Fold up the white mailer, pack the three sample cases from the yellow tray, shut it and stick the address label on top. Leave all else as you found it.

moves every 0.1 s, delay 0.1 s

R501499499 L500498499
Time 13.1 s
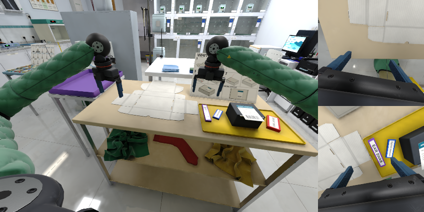C535 R561575386500600500592500462110e650560305 L440572377500600500592500462110e337570330 E523534

R500497499 L501497498
R500493498e497497503 L501493498e503499503
R500487498e497491503 L501488499e502493503
R501483498e497486502 L500483499e502487502
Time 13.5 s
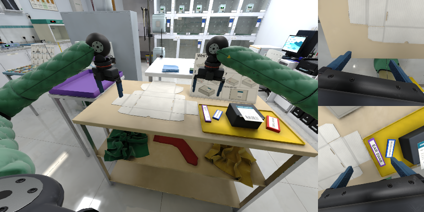C535 R561575386500600500592500462110e649561305 L440572377500600500592500462110e337571330 E523534

R501479498e497483503 L500479498e503485503
R500473499e497478503 L501473498e503480504
R500474499e496480504 L501474498e505484506
R500477499e496482503 L500476499e505487506
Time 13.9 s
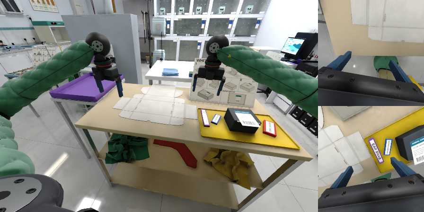C534 R561573386500600500592500462110e649560305 L440570377500600500592500462110e337570330 E523534

R501479499e497483503 L500479500e504487504
R501480498e497484503 L500480499e503485503
R501477499e497482503 L501477498e503483503
R500477498e497480503 L501476498e503482503
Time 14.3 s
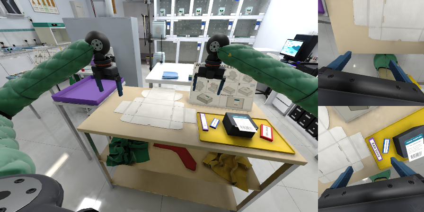C535 R561573385500600500592500462110e649560305 L440570377500600500592500462110e338571330 E523534

R500477498e497480503 L501476498e503481503
R500476499e497479503 L500476499e503480503
R501476499e497479503 L500476499e503481503
R501476499e497479503 L500476498e503481503
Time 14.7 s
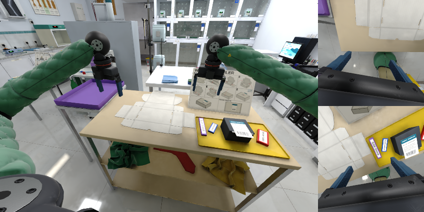C535 R561573386500600500592500462110e649560305 L440570377500600500592500462110e338571330 E523534

R501476498e497480503 L501476498e503481503
R500475498e496479503 L501474498e504481504
R500476498e496479503 L501475499e503481504
R500478499e496481503 L500478499e503483503
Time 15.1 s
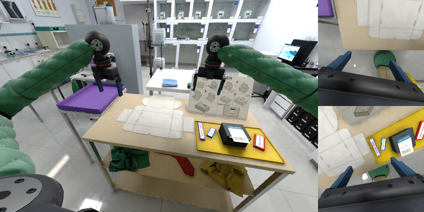C535 R561573385500600500592500462110e649560305 L440570377500600500592500462110e338571330 E523534

R501476499e496480503 L500476498e504482504
R501476498e497480503 L501476498e503482504
R501477498e497481503 L501477498e503483504
R500481498e496484503 L501480498e503486504
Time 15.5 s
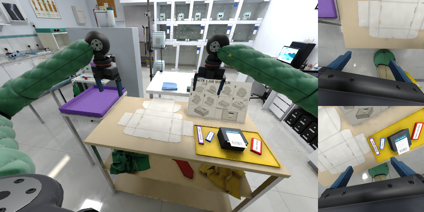C535 R561572385500600500592500462110e650560305 L440570377500600500592500462110e338571330 E523534

R500483499e496486503 L500483499e503488503
R500484499e497485503 L500484499e502484501
R501486498e497487502 L501486498e501485501
R501491498e497493503 L501490498e501494502
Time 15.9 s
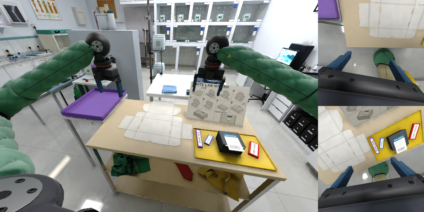C535 R561574385500600500592500462110e649560304 L440572377500600500592500462110e337571329 E523534

Le503502504
hold
hold
hold
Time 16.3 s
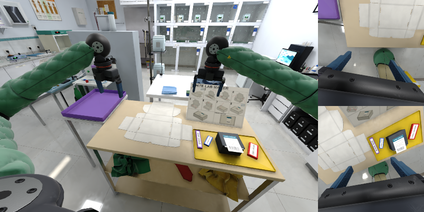C535 R561575386500600500592500462110e650560304 L440572377500600500592500462110e337570329 E523534

hold
B500501501
B502507504
B504515508
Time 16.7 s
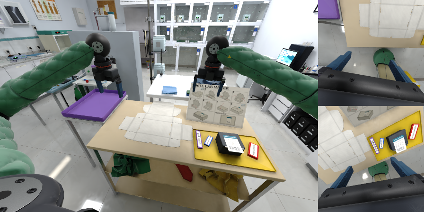C534 R561574385500600500592500462110e650560304 L440572377500600500592500462110e337570329 E523534

B506524512
B508532517
B509539520
R499498498 B511544524
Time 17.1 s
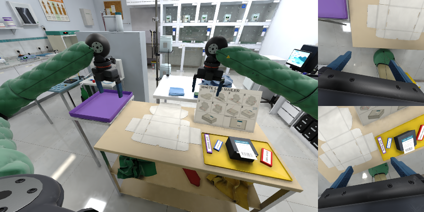C534 R560575386500600500592500462110e650560303 L439572377500600500592500462110e338569329 E523534

B511547525
B512549527
B511549526
L502497497 B511547525
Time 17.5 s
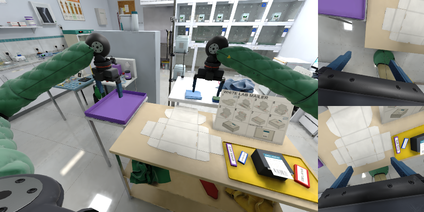C535 R561574385500600500592500462110e653559301 L440572377500600500592500462110e340569329 E523534

B510542523
B509537521
B507529516
B505521511
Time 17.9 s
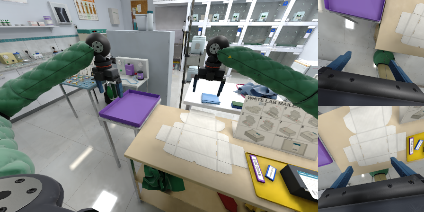C535 R562574385500600500592499462110e653559301 L441572376500600500592500462110e340570328 E523534

B503513507
hold
hold
hold
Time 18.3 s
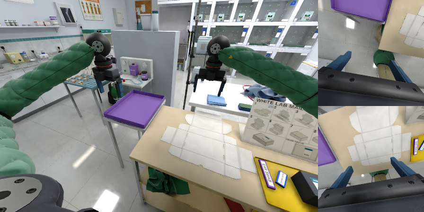C535 R562574385500600500592500462110e651560303 L441572376500600500592500462110e338570329 E523534

hold
hold
hold
hold
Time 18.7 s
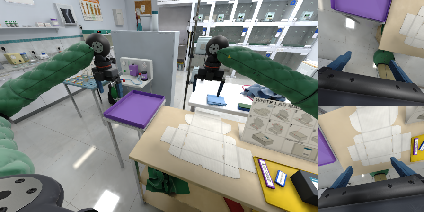C535 R561574385500600500592500462110e650560304 L440572377500600500592500462110e337570329 E523534

hold
hold
hold
E499500
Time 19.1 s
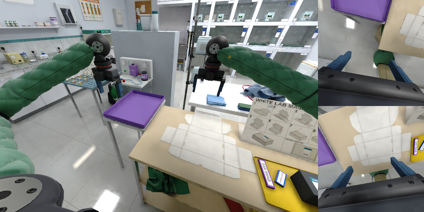C535 R561574385500600500592500462110e650560304 L440572377500600500592500462110e337570329 E523534

E484506
E455516
E421528
E395537
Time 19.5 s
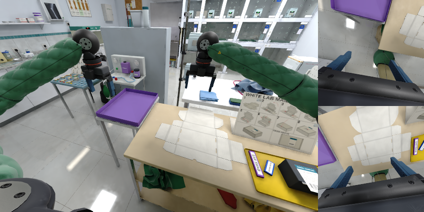C536 R546574391500600500596500471110e641559319 L426571370500600500596500471110e328569313 E517536

E386540
E397536
E428526
hold
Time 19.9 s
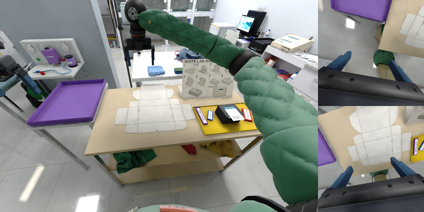C546 R469570395500600500599500515110e587555372 L371567325500600500599500516110e307565230 E491545

hold
hold
hold
hold
hold
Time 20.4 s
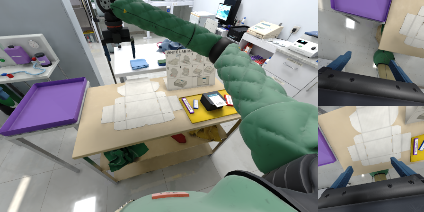C548 R454569392500600500597500525110e573554380 L362566313500600500597500525110e308564212 E486547

R504501499500500500460 L504501501500501500460
R517515500500500501460e519491498 L516512512500508500460e501509522
R532530501500500501460e540483495 L529524524500515500460e502508536
R542538503500501501460e546496492 L538529531500519500460e502505541
R542539502499500502460e540515492 L539530532501520500460e504505542
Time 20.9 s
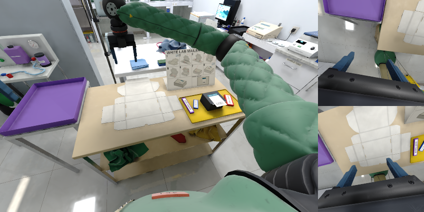C547 R460576392500600500597500525076e583550379 L368572318500600499599500514083e309566220 E486547

R539539501499500502460 L536530531501519500460e506510543
R538538501500500501460 L534530530500519500460e508510545
R538538500500500501475 L535531530500520500475e510512547
R539538500 L536531530501520500500e514520549
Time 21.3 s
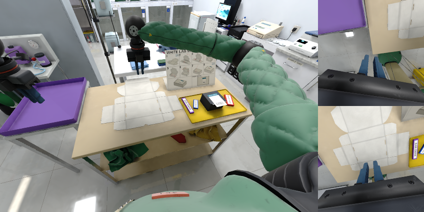C548 R476593393498600500597502524004e601557374 L382586331500600499599500485004e309568236 E486547

R539538501 L536530530501519500500e514518546
R539539501500501501500 L537530530501519500500e515511545
R539538502 L536529531501519500500e517512545
R539539501499500501500 L537531531500520500500
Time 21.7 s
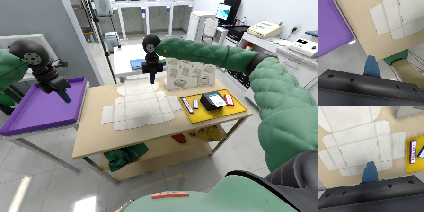C548 R492610394497600499597503524000e617566367 L397599345500600500591500458000e314574255 E486547

R536542501499500501500 L537531531500520500500
R530544501500500501500 L536530530501519500500
R524548500500500501500 L536531530501519499500
R517548500500500501500 L534531530501519499500
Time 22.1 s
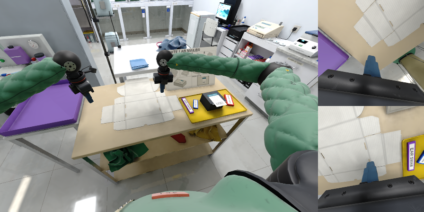C548 R506628395495600498597505524000e630573358 L412613358499600499574500433000e323582273 E486547

R510545499500500501500e504527491 L533535529501519500500
R504539499 L530538526501519500500
R501529499 L524544520500519500500
R500518499501500501500 L516548514500519500500e517519514
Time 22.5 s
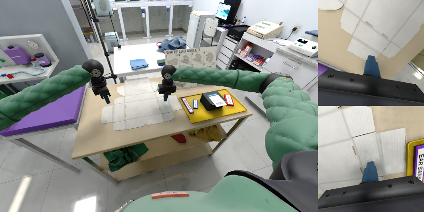C548 R511648395494600498597506524000e633583354 L426628371500600500553500415000e333590287 E486547

R499508498 L509546507501517500500e512516507
L504540503501514500500
L501530500501510499500
R500499499 L499521499501507499500
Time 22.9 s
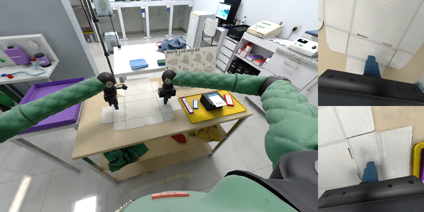C548 R511654395493600499597507524000e633585353 L431648375499600499530499405000e338597290 E486547

R500502500 L499513499501504500500
R500505499 L499509499
R499506499 L500506499
R499506499 L499506499
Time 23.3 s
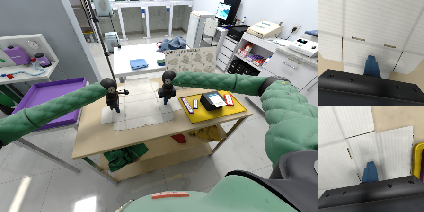C548 R511655395493600499597507524000e633586353 L431655375500600500523500403000e339600289 E486547

R499506499
hold
hold
R494505498 L494506497
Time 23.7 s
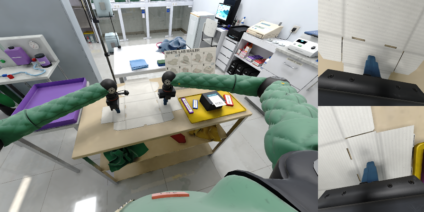C547 R511656396493600499597507524000e633586354 L431656376500600501523501403000e338600290 E486547

R488505496 L488506496
R480506494 L480506494
R475506493 L475506493
R476506493 L475506492
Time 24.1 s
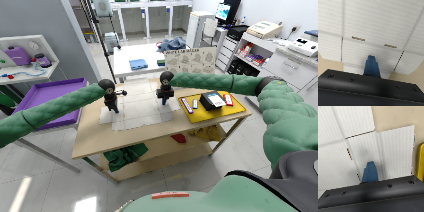C547 R507655395494600499597506524000e629587356 L427656375500600501523501403000e336599287 E486547

R482506494 L482506494
R490506495 L489506496
R495506497
hold
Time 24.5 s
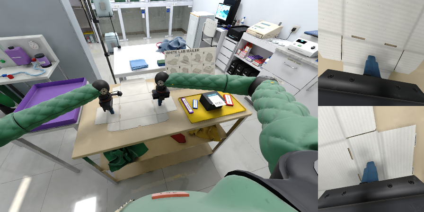C547 R501656394494600499597506524000e625588358 L421656374500600501523501403000e333598283 E486547

hold
R497492497 L497492497
R494481498499500502500 L499480496499500500540
R479481500498500508500 L515478490500500500540
